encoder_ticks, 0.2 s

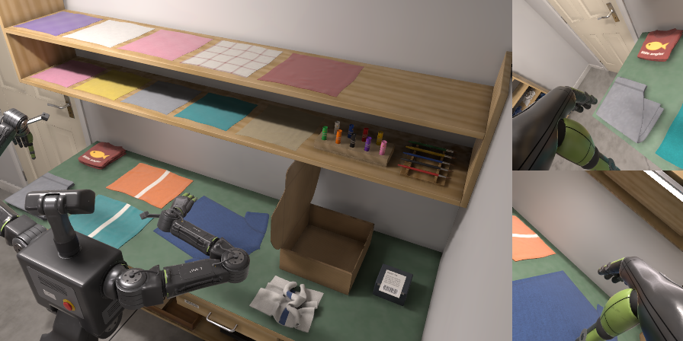R joints 86 48 -79 134 32 -74 74, 481 -81 239, 46 15 -88, 84 26 48, 96, tips 15 -12 123, 21 106 124, 4 106 125, -13 107 122, -28 104 102. L joints -5 106 42 88 72 -108 54, 362 577 409, 0 -1 -100, -50 -86 1, 96, tips 15 12 123, 21 -106 124, 4 -106 125, -13 -107 122, -28 -104 102. Torso joints 391. Base. Camera -563 -939 1384, 73 37 -58, 46 -89 0
3031,2589,1153,3569,2416,1204,2885,96,15,-12,123,21,106,124,4,106,125,-13,107,122,-28,104,102,1996,3255,2523,3050,2872,818,2658,96,15,12,123,21,-106,124,4,-106,125,-13,-107,122,-28,-104,102,391,0,0,2048

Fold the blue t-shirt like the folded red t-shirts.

3011,2594,1154,3580,2503,1082,2959,96,15,-12,123,21,106,124,4,106,125,-13,107,122,-28,104,102,1996,3255,2523,3050,2871,818,2658,96,15,12,123,21,-106,124,4,-106,125,-13,-107,122,-28,-104,102,391,0,0,2048
